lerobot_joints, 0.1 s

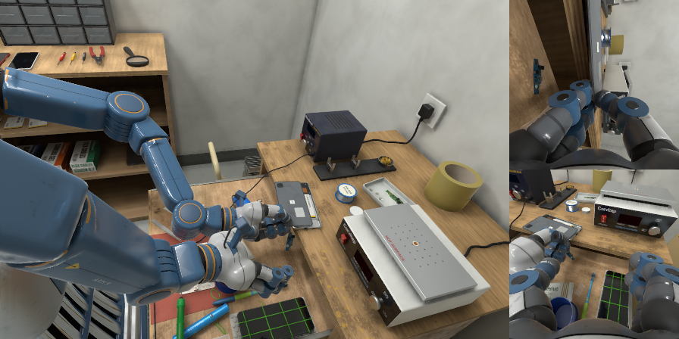R joints 15 45 -1 119 -23 -47 75, 587 -194 179, 88 22 -42, 24 -97 0, 85, tips 0 -55 116, 15 53 117, -16 53 117. L joints 18 105 54 79 -14 -66 105, 673 -78 110, 98 -8 -17, 17 -2 98, 0, tips 0 12 116, 15 -8 120, -15 -8 119. Torso joints 122. Camera 450 -478 660, 25 71 -66, 96 -26 8
{"right_j1.pos": 14.5, "right_j2.pos": 44.9, "right_j3.pos": -0.7, "right_j4.pos": 119.3, "right_j5.pos": -23.4, "right_j6.pos": -47.1, "right_j7.pos": 75.1, "right_grip.pos": 75, "right_thumb_x.pos": 0.0, "right_thumb_y.pos": -54.8, "right_thumb_z.pos": 115.8, "right_index_x.pos": 15.3, "right_index_y.pos": 53.1, "right_index_z.pos": 117.1, "right_middle_x.pos": -15.5, "right_middle_y.pos": 53.4, "right_middle_z.pos": 117.3, "left_j1.pos": 17.9, "left_j2.pos": 104.6, "left_j3.pos": 54.2, "left_j4.pos": 79.0, "left_j5.pos": -14.3, "left_j6.pos": -66.2, "left_j7.pos": 105.4, "left_grip.pos": 0, "left_thumb_x.pos": 0.0, "left_thumb_y.pos": 12.0, "left_thumb_z.pos": 115.8, "left_index_x.pos": 15.2, "left_index_y.pos": -8.5, "left_index_z.pos": 119.8, "left_middle_x.pos": -15.2, "left_middle_y.pos": -7.6, "left_middle_z.pos": 119.4, "t1.pos": 122.2}

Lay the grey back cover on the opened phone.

{"right_j1.pos": 14.5, "right_j2.pos": 44.9, "right_j3.pos": -0.7, "right_j4.pos": 119.2, "right_j5.pos": -23.3, "right_j6.pos": -47.1, "right_j7.pos": 75.1, "right_grip.pos": 75, "right_thumb_x.pos": 0.0, "right_thumb_y.pos": -54.9, "right_thumb_z.pos": 115.7, "right_index_x.pos": 15.3, "right_index_y.pos": 53.3, "right_index_z.pos": 117.1, "right_middle_x.pos": -15.4, "right_middle_y.pos": 53.4, "right_middle_z.pos": 117.3, "left_j1.pos": 17.9, "left_j2.pos": 104.6, "left_j3.pos": 54.3, "left_j4.pos": 79.0, "left_j5.pos": -14.2, "left_j6.pos": -66.2, "left_j7.pos": 105.4, "left_grip.pos": 1, "left_thumb_x.pos": 0.0, "left_thumb_y.pos": 14.0, "left_thumb_z.pos": 115.8, "left_index_x.pos": 15.2, "left_index_y.pos": -11.0, "left_index_z.pos": 117.6, "left_middle_x.pos": -15.2, "left_middle_y.pos": -8.6, "left_middle_z.pos": 115.4, "t1.pos": 122.2}
